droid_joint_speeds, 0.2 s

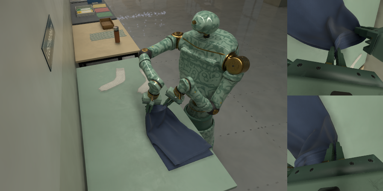R joints 95 4 -97 75 110 -105 47, 537 -5 952, 18 -14 -97, 83 -51 23, 8. L joints 23 -3 -26 128 74 -144 131, 420 29 958, 37 -41 -83, 48 -68 55, 8. Torso joints 330. Base. Camera 1080 705 1791, -46 -63 -63, -79 61 -3

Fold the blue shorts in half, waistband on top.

[0.01, -0.05, -0.01, -0.06, 0.07, -0.07, -0.03, 0.95, 0.00, 0.01, 0.03, 0.02, 0.04, 0.00, 0.00, 0.93, 0.000, 0.000, 0.000, 0.00]
